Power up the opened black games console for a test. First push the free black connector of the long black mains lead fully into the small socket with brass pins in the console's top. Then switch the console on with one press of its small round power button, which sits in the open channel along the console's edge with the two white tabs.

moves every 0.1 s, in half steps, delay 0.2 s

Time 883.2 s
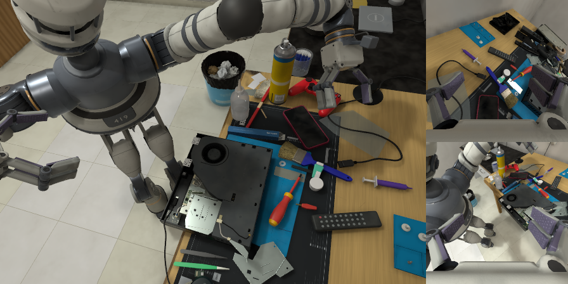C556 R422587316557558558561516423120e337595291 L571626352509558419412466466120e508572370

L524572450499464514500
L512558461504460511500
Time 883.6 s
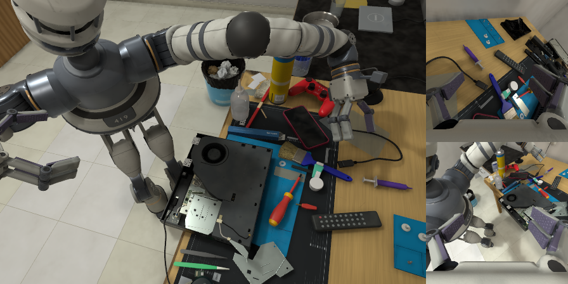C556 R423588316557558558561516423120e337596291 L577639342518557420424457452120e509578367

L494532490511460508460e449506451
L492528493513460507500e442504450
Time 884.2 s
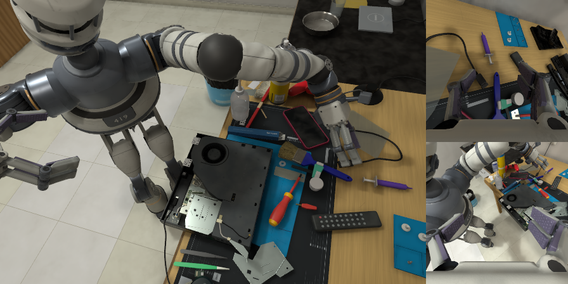C556 R422587316557558558561516423120e337595291 L575649338543567439453459422071e495579353

L487514505514460501469e438508468
L488512507514462501500e443510472
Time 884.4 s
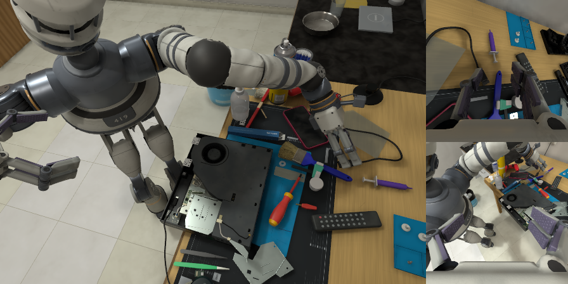C556 R423588316557558558561516423120e337595291 L574651339551570451468463413034e487580348

L488512507514462501500e450494485
L487510510515460498500e464474502
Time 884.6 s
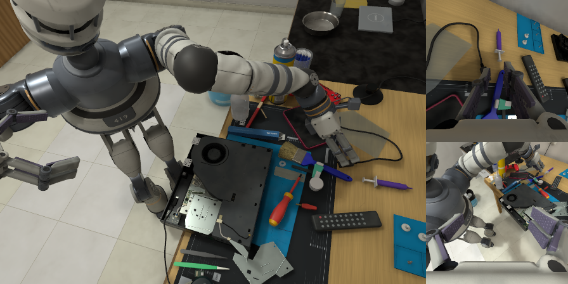C556 R422588315557558558561516423120e337595291 L572652340557573462480467408027e481581346

L488510511515460498500e478458515
L488508511513466499500e494456522
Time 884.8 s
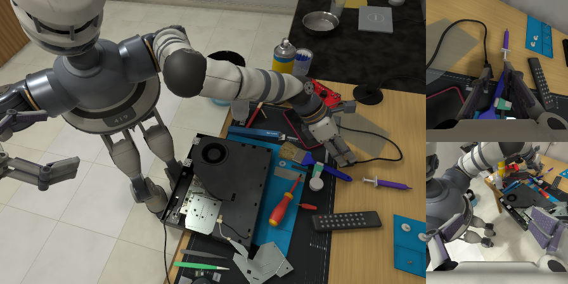C556 R422588315557558558561516423120e337595291 L571654341561574473493471404027e477579345

L492502507509476500500e508460526
L497502502506488499500e509472520
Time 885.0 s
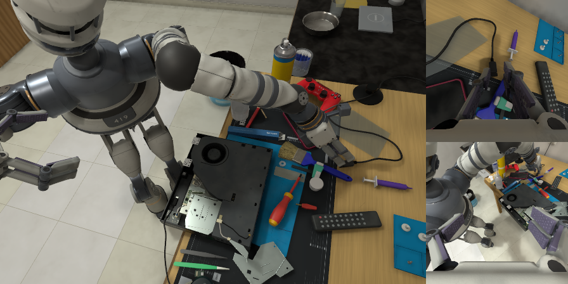C556 R422587316557558558561516423120e337596291 L570654342564575482502475403027e476577346

hold
L500498500
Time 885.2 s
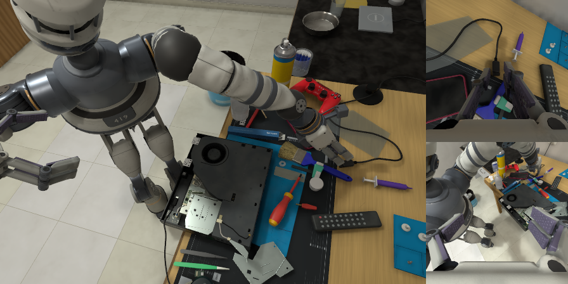C556 R422588315557558558561516423120e337596291 L569655342566575490510478403027e477572349

hold
hold
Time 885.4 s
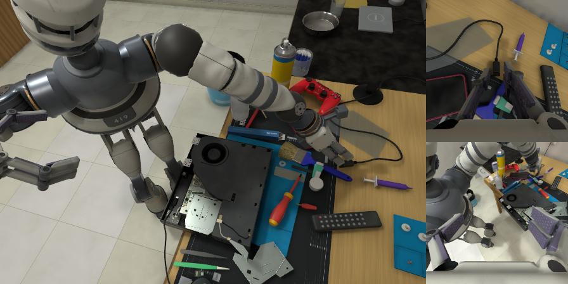C556 R422587316557558558561516423120e337595291 L570655342566575490510479403027e477571350

L500502500
L502506499
L506508499
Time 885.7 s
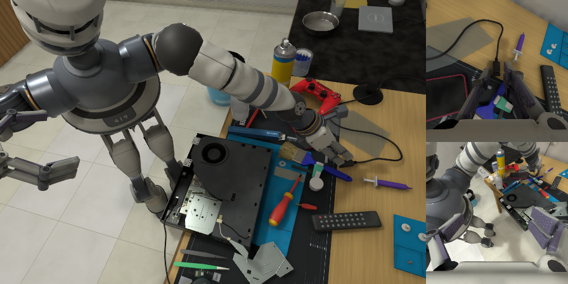C556 R422588315557558558561516423120e337596291 L569654342566575490510479403027e478571350

L509510500500498500500
L509510500
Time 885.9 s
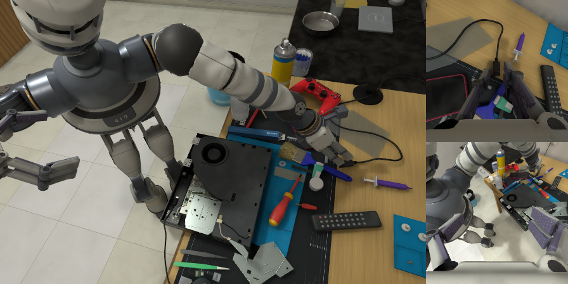C556 R422588316557558558561516423120e337595291 L570655342566575490510479403027e478571350

L506510499
L506508499
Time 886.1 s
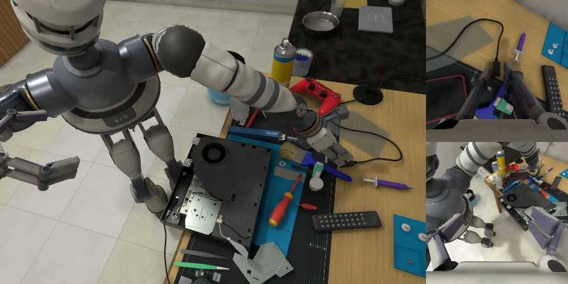C556 R422588316557558558561516423120e337595291 L571656342566575491511479403027e479572350

L508508498
L508510498
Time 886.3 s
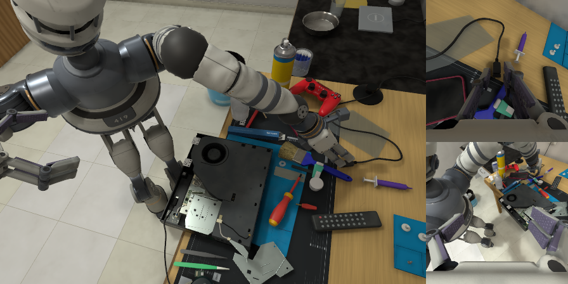C556 R422588316557558558561516423120e337596291 L571657342566575491511479403027e480573349

L508510498498498501500
L506510499
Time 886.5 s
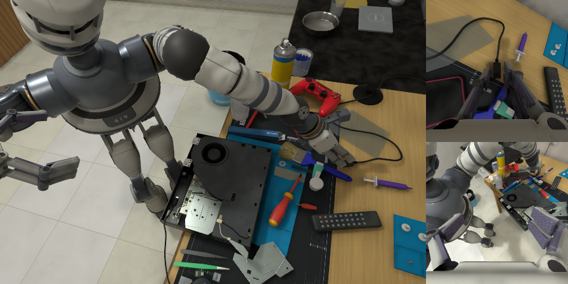C556 R422588316557558558561516423120e337595291 L572658342566575491511479403027e480574349

L507510501
L508510498
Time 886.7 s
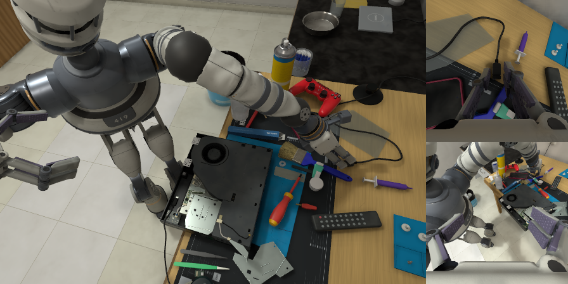C556 R422588315557558558561516423120e337596291 L573659342566575491511478403027e481574349

L508510498
L508510498
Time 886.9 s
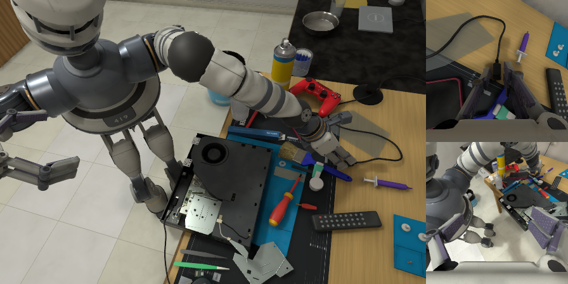C556 R422588316557558558561516423120e337596291 L573660342565575491512478403027e483576349

L507510501
L508510498
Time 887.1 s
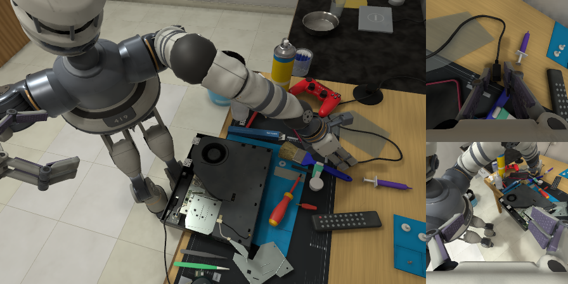C556 R422588315557558558561516423120e337596291 L574661341565575491512478403027e484577349

L506508499
L503508498
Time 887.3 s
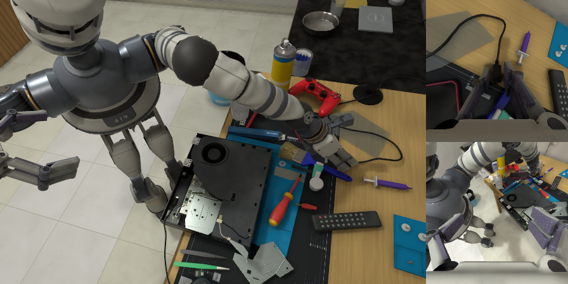C556 R422588316557558558561516423120e337595291 L575662341565575491512478403027e484577349

L502506499
L501508497
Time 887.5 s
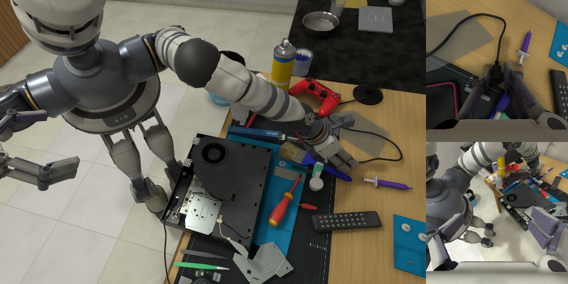C556 R422588315557558558561516423120e337595291 L576663341565575491512478403027e485578348

L500500500
hold
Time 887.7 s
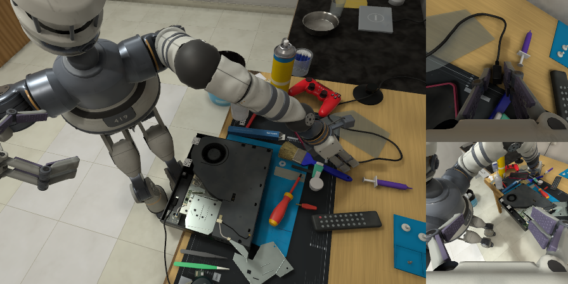C556 R422587316557558558561516423120e337595291 L576663341566575491512478403027e485579348

hold
hold
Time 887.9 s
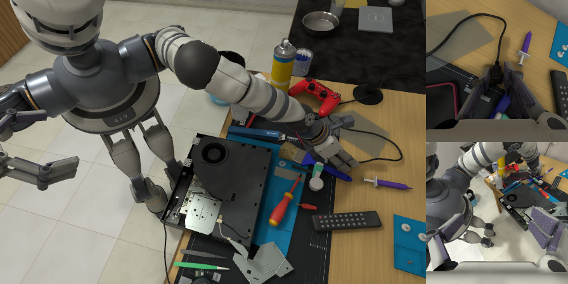C556 R422588315557558558561516423120e337596291 L576663341566575491512478403027e485578348

hold
hold
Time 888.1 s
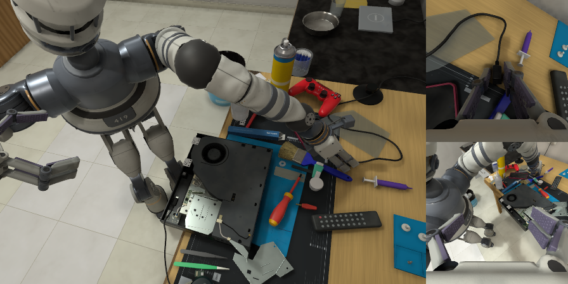C556 R422588316557558558561516423120e337596291 L576663341565575491512478403027e485578348

L500500500500500500490
L499500498500500500490
L499502498500500500474
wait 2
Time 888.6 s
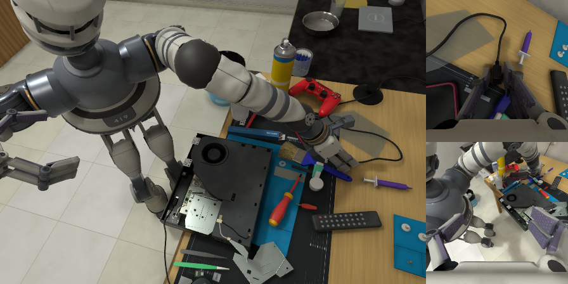C556 R422588316557558558561516423120e337595291 L576663341565575491512478403027e485578348

L501502502
hold
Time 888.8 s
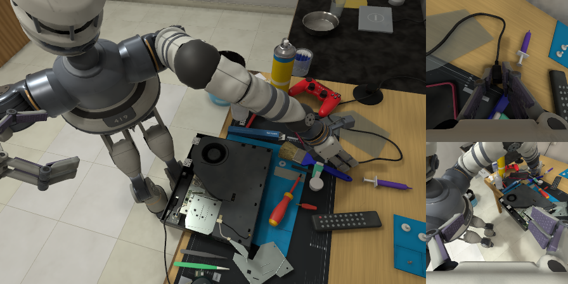C556 R422588315557558558561516423120e337595291 L576663341566575491512478403020e485578348

hold
hold
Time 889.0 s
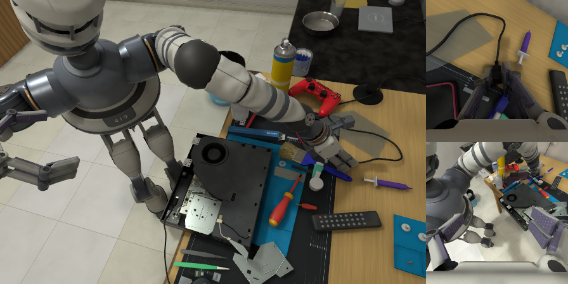C556 R422588316557558558561516423120e337596291 L576663341566575491512478403020e485578348

hold
hold
